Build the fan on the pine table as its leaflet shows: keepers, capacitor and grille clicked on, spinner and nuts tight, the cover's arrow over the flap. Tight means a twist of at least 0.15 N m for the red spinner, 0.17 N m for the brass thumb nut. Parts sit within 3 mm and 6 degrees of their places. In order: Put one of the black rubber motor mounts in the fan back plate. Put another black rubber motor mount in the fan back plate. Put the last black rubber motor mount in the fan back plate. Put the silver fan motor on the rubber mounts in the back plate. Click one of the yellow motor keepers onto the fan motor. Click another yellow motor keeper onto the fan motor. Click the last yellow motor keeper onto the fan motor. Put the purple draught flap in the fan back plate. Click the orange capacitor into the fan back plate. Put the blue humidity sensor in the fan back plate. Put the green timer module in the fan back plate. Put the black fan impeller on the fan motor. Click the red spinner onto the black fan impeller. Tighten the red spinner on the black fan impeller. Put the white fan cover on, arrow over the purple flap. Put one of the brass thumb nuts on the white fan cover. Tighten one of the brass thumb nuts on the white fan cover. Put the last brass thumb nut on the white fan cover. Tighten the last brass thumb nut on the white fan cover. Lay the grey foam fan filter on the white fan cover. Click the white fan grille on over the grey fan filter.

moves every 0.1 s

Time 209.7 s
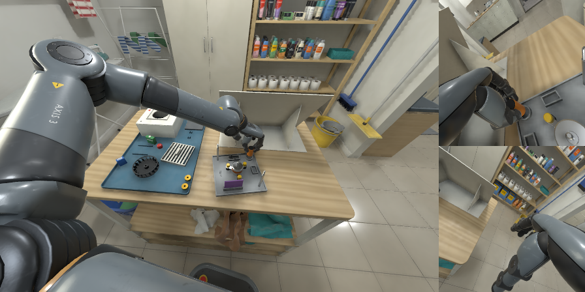C546 R623537282500600500525500597096t517487622i529606623m506607625r482607621e628560209 L534613354500600500403500476016t517470623i525439625m506438625r487458557e435526318 E515545

Lt505470488r500499499
L500503500501500500500
L500508499502500500500
L500510498
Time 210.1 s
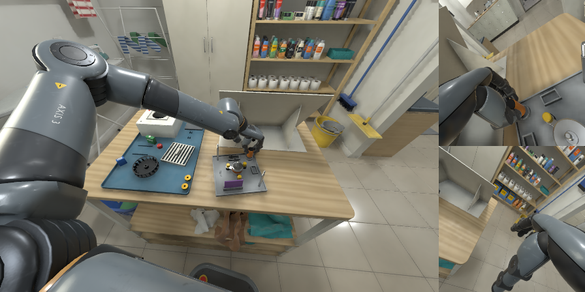C546 R623537282500600500525500597096t517487622i529606623m506607625r482607621e628560209 L534615354500600501403501476016t517470623i525439625m506438625r486457556e435526319 E515545

L500508499
L500505500
hold
hold
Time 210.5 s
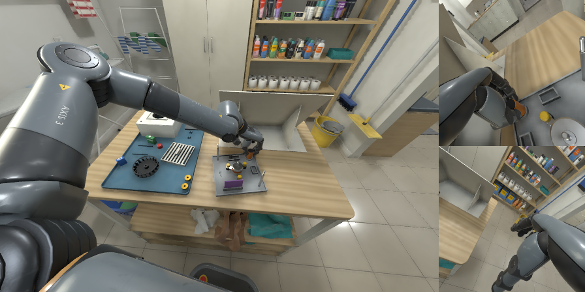C546 R623537282500600500525500597096t517487622i529606623m506607625r482607621e628560209 L534617354500600501403501476016t517470623i525439625m506438625r486457556e436527319 E515545

hold
L500504500
L500507500e506500501
L500507500e505500501
L500508500
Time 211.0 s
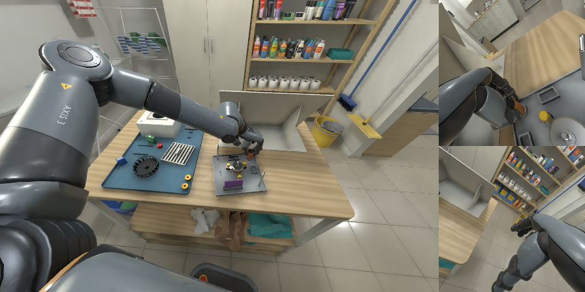C546 R623537282500600500525500597096t517487622i529606623m506607625r482607621e628560210 L534618354500600502403501476015t517471623i525439625m506438625r486457556e437527319 E515545

L500510501
L500511501
hold
hold
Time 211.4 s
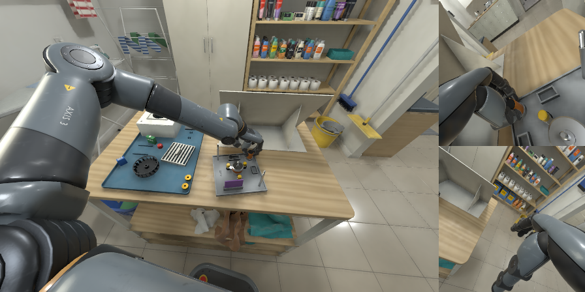C546 R623537282500600500525500597096t517487622i529606623m506607625r482607621e628560210 L534619354501600502403501476015t517471623i525439624m506439624r486457556e437528320 E515545

L500504500
L500500500
L500499500
L500498500
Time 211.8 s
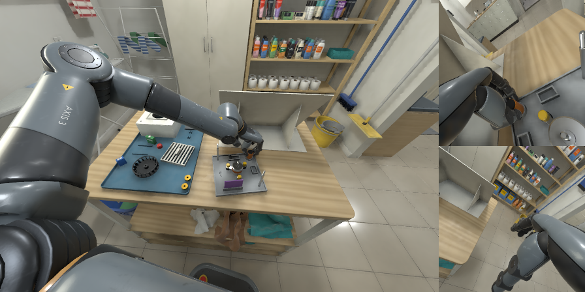C546 R623537282500600500525500597096t517487622i529606623m506607625r482607621e628560209 L534619354500600501403500476016t517471623i525439625m506439625r486457556e437527319 E515545

L501497500
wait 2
L501499500
L501500500t503477492i499512496m500512495
Lt501492498i500504499m500504499
